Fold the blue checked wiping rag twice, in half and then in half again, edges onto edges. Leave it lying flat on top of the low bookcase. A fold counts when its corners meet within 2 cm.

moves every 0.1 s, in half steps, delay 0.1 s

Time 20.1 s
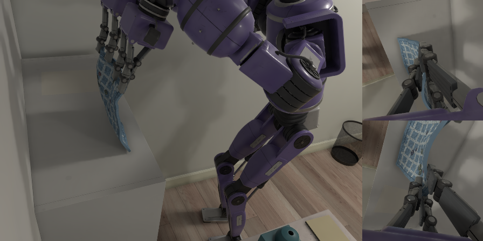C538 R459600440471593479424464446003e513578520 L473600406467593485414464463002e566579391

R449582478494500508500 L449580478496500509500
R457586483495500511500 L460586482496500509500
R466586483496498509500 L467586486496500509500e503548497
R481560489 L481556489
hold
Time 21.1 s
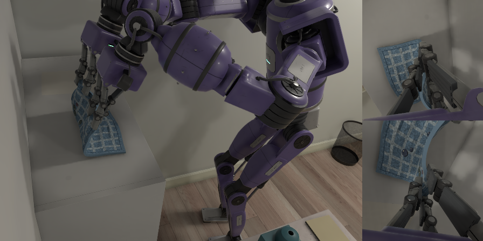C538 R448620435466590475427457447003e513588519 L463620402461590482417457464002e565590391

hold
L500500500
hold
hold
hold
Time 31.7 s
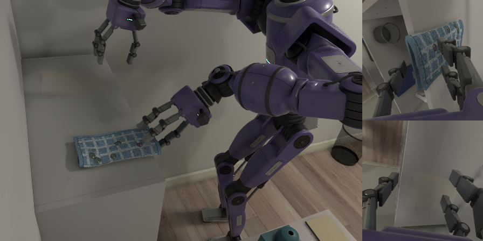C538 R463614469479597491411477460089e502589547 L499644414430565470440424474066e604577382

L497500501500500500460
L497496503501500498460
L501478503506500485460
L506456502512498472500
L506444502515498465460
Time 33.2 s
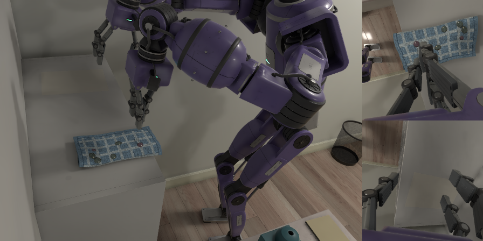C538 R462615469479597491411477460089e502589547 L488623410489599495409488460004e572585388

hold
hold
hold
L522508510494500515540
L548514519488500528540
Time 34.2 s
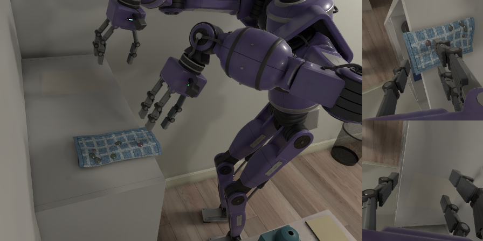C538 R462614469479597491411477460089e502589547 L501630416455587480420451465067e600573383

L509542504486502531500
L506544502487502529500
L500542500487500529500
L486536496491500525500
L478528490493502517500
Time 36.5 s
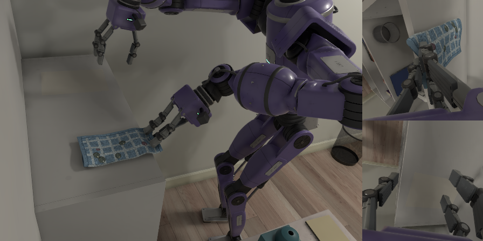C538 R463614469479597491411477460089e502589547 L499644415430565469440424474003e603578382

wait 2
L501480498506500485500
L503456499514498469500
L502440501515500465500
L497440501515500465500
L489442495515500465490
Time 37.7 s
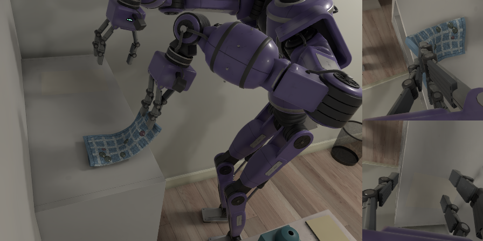C538 R463614469479597491411477460089e502589547 L493623412476597490411474461007e580583385

L472496490507500479494
L489500495501500494494
hold
hold
hold
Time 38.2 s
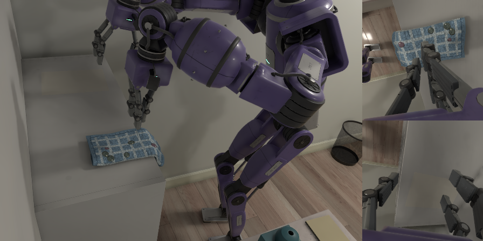C538 R463614469479597491411477460089e502589547 L488622410489599495409488460003e572585388

hold
L500500500500500500500
hold
hold
hold
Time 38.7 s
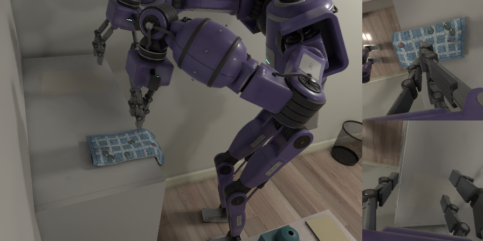C538 R463614469479597491411477460089e502589547 L488622410489599495409488460004e572585388

hold
hold
hold
hold
hold
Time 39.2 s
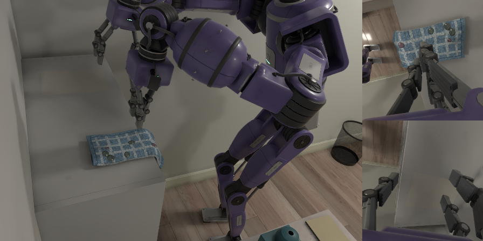C538 R463614469479597491411477460089e502589547 L488622410489599495409487460004e572585388

hold
hold
hold
hold
L487508494502500496540
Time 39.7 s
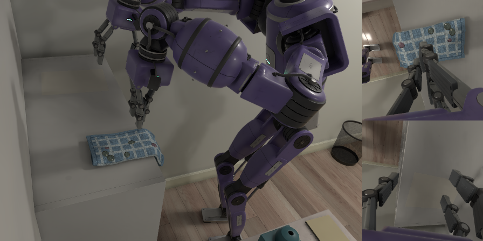C538 R463614469479597491411477460089e502589547 L488622410489599495409487460004e572585388

L472518488502500494540
L468524488503500493540
L472524490503500493540
L476524490503500493540
L480526491503500493540
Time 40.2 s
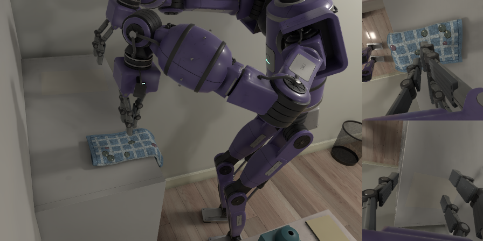C538 R462614469479597491411477460089e502589547 L482627408494600497409494460013e565588391

L483528493502500494540
L485532494502500494530
L489532495
L492530499
L494528498
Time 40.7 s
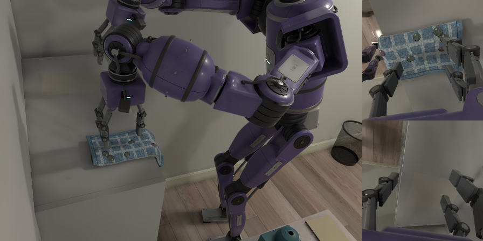C538 R463614469479597491411477460089e502589547 L478635406500600500408500460080e559592395

L496526498
L498524499
L498520499
L491512496
L482504492
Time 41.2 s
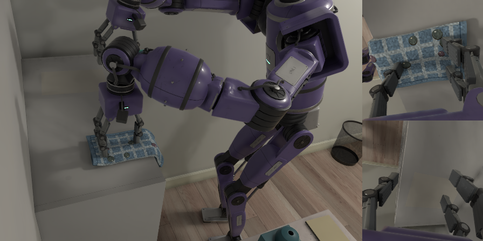C538 R463614469479597491411477460089e502589547 L476642405500600500408500460080e558595395

L478502490
L476502490
L474504489
L476502490
hold
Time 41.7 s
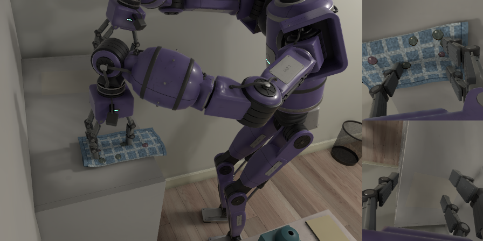C538 R463614469479597491411477460089e502589547 L471642403500600500408500460080e554595398

L494500498
L499490497
L502476501499500502500
L520454509494500513500
L544440519490500524497
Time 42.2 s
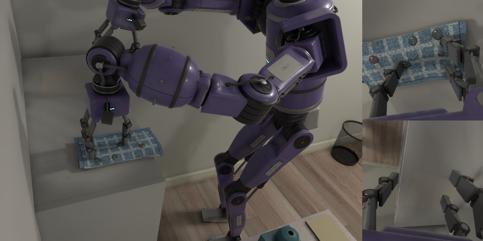C538 R462614469479597491411477460089e502589547 L470639402498600499408498460080e556593397

L568456525487500529500e603470440
L580478533487500529495
R500500500 L584492537490500528500
L584496537490500528500
L579498534490500528500
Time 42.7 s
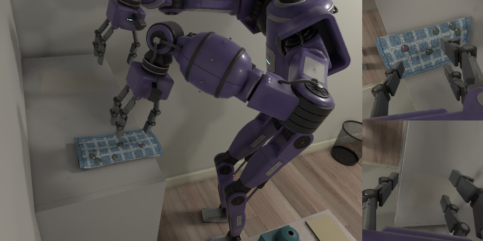C538 R463614469479597491411477460089e502589547 L487630409473595487413470462075e580586385

L572498531487500529495
L548510521487500529500
L523528512487502529500
L509548504488502532500
L504560502488500532500
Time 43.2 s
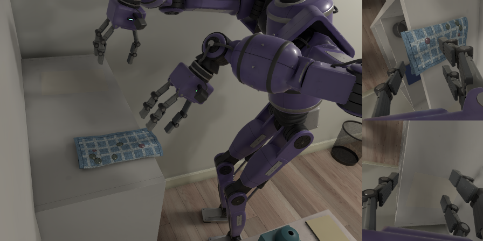C538 R463614469479597491411477460089e502589547 L502632416446581475426441468070e603571383

L492552499489500526500
L481534494491502520500
L483516493495500511500
L494506498498500504500
hold
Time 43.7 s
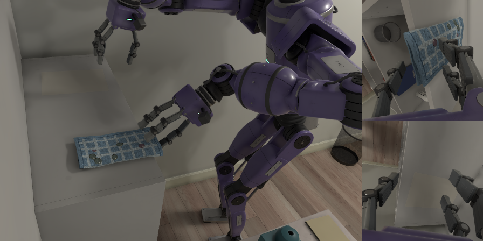C538 R463614469479597491411477460089e502589547 L500644415430564469441424474070e604578381

hold
hold
hold
L497500492500500500480
L495498487
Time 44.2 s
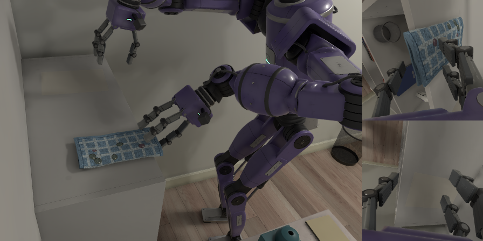C538 R463614469479597491411477460089e502589547 L500644415430564470441423474070e604578381

hold
L499500497
hold
L500500500500500500460
L500500500500500500460
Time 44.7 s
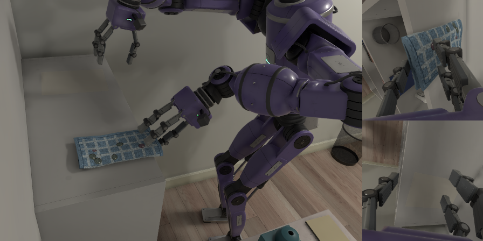C538 R463614469479597491411477460089e502589547 L499644414430564470441423474035e604577382

L500500500500500500471
hold
hold
hold
L502492501503500493500
L506474502507500483500
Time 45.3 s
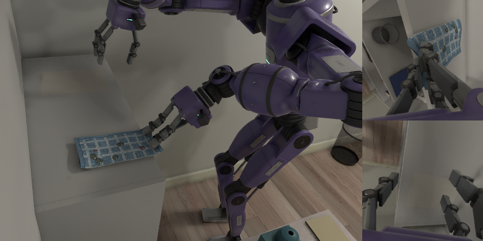C538 R463614469479597491411477460089e502589547 L499643414430564469441423475005e604577382

L506458502510500476500
L504450502512500472500
L498450499512500472500
L493454497512500472500
L487462494513498471500
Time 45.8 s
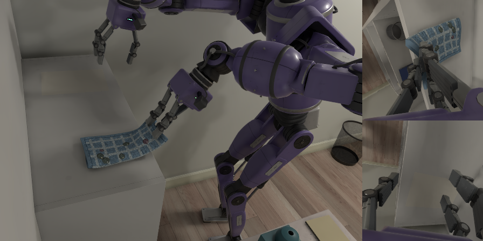C538 R463614469479597491411477460089e502589547 L500631414447582477425442468004e602572383

L483470495513498471500
L477476492512500472500
L472482488512500472500
L469490486512500472500e422534514
L463494484512500472500e417528521
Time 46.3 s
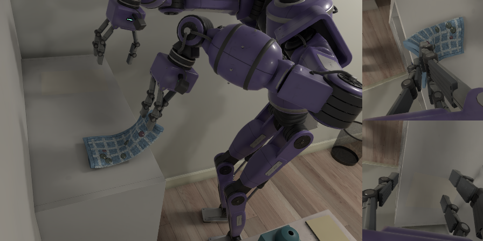C538 R463614469479597491411477460089e502589547 L494624411472595488413470462004e584582384

L468496488510500478500e435518520
L485498495
hold
hold
hold
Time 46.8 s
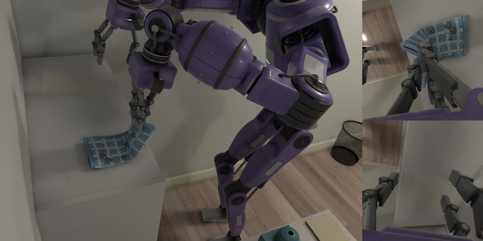C538 R462614469479597491411477460089e502589547 L489623409484599494410483461004e575585387

L498502499
hold
hold
L500500500
hold
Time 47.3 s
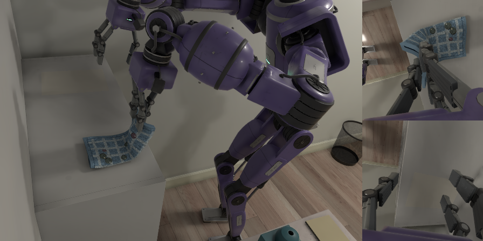C538 R463614469479597491411477460089e502589547 L489623409484598493410483461004e576585387

hold
L477502492503500493500
L455506483506502485500
L446510479506504481500
L447512477506502481500
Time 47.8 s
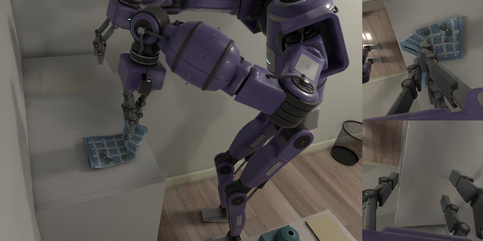C538 R463614469479597491411477460089e502589547 L483624407491600497408491461004e569587389

L450514478506502481500
L452518481505504483500e431486548
L453524482505502485500e434482552
L456526481503502488500
L463528484502502490500
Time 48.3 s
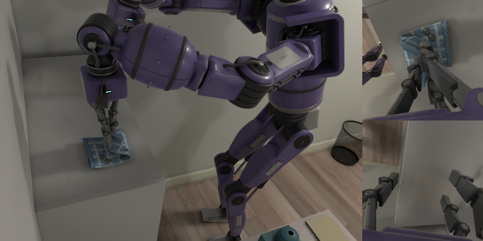C538 R463614469479597491411477460089e502589547 L468630401510599504407511464004e544586406

L471526487501500494500
L483516493501500498500
hold
hold
L501502498
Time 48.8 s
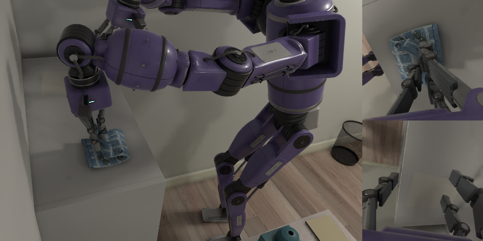C538 R463614469479597491411477460089e502589547 L464634399513599506408514464004e538586413

L501502498498500499500
hold
hold
L500500500
L498500499
L496500498
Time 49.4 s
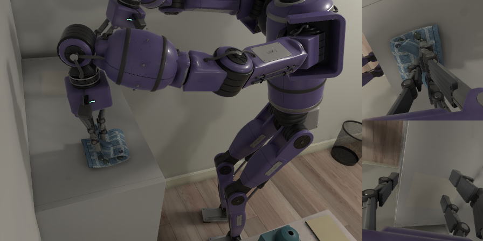C538 R463614469479597491411477460089e502589547 L464634399513599505408514464004e538586412

L494500498500500500540
L496500498500500500540
L500500500500500500540
L500500500500500500540
L500500500500500500540
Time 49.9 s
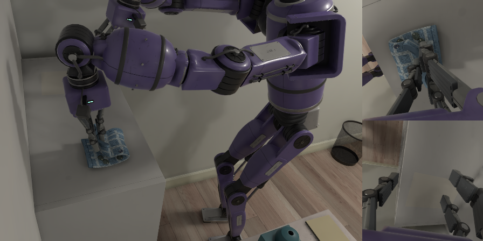C538 R463614469479597491411477460089e502589547 L464634399513599505408514464010e537585414

L500500500500500500540
hold
L500500500
hold
hold
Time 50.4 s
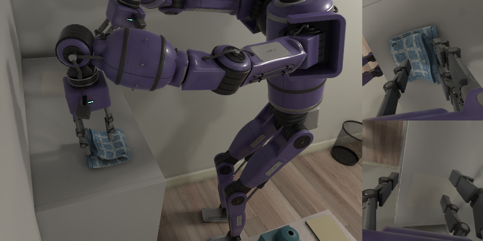C538 R463614469479597491411477460089e502589547 L464634399513599505408514464050e537585414

L498492499499500502509
L494476498498500504500
L493462497498500506516
L494460498498500506500
L503476499497500507500
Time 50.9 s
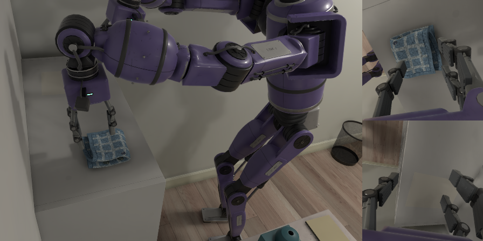C538 R463614469479597491411477460089e502589547 L462627398510599503407510464074e537582413

L514500502497498512496
L523520501497496512485
L528530501496496509500
L522538505498496506500
L509542504501498503500
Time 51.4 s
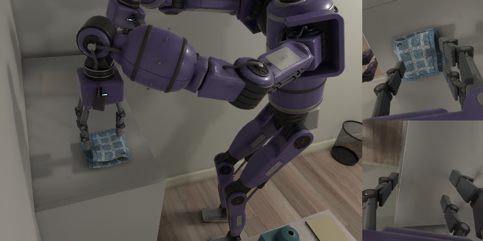C538 R463614469479597491411477460089e502589547 L468632399500600499408500461058e550588401

L502540501
L500534500
L500524500
hold
hold
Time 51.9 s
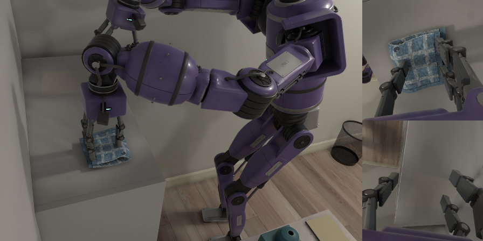C538 R463614469479597491411477460089e502589547 L468639399500600500408500461058e551591400

L500502500
hold
L500488500
L500464500
L504440502498500506517e510468491
L511428505493500517500
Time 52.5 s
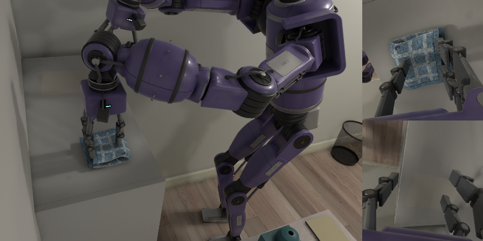C538 R463614469479597491411477460089e502589547 L468636399500600500408500461059e551590400

L526426509490498524538
L545432517488498528500
L561442525490500528540
L573454532491500526531
L581464535492500523527
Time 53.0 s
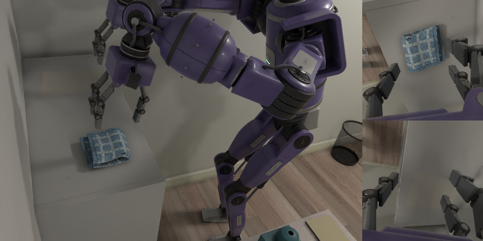C538 R463614469479597491411477460089e502589547 L479616404475596489412473462111e575580387

L586474538491500520500
L568486530494500513500
L532496516500500504500
hold
L494502498
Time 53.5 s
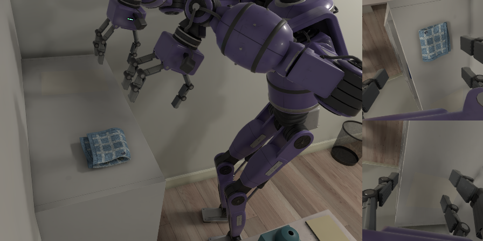C538 R463614469479597491411477460089e502589547 L495611411462591483417459463128e592572384

hold
hold
L502498501
L502498501
L502498501
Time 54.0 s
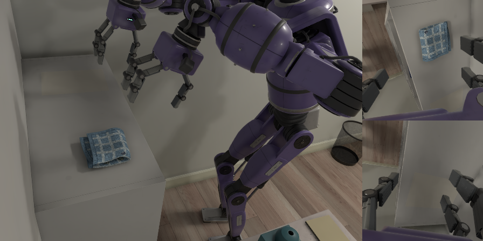C538 R463614469479597491411477460089e502589547 L495611411463591484416460463128e592572384

hold
hold
R496504494499486506503e497486512
R493510486502470512506
R491510485502466512500e499494513
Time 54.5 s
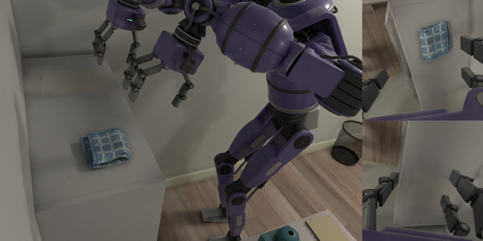C538 R462615468476597489415474454089e502588549 L495610411463591484416460463128e592572384

R491510485502466512508
R491508485501466513500
R492512483501466513503
R492510483499466513500
R491510485499466513500
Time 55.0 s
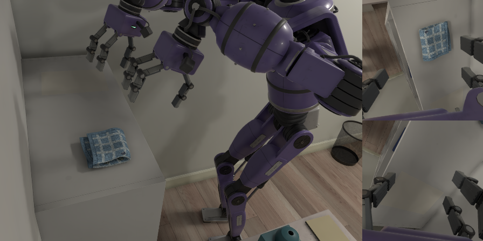C538 R460618464470593481439466429101e501589551 L495610411463592484416460463128e592572384

R491512485501468513503
R491510485502468512505
R492510483502466512500
R492510483501466513503
R491512485501466513500
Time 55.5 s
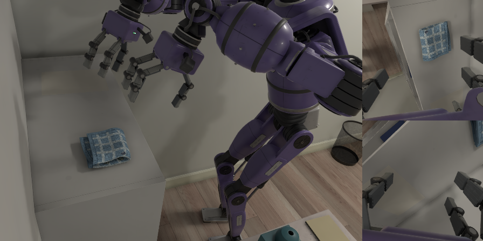C538 R457621459466590472470461413107e501592554 L495610411463592484416460463128e592572384

R491510485501466513500
R494510484499468513503e498504510
R494510484500468511506
R491510485502466512500
R491510485501466513500
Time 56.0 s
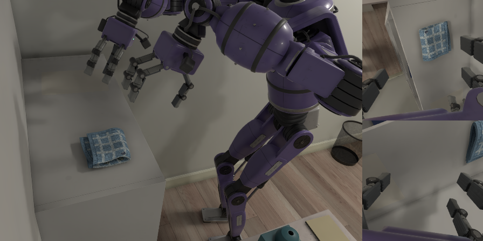C538 R455623456466586462500460408115e501594556 L495610411463592484416460463128e592572384

R492510483501468513500
R491510485501468513505
R494510484501466513500
R493510486500466511503
R491510485500466511500
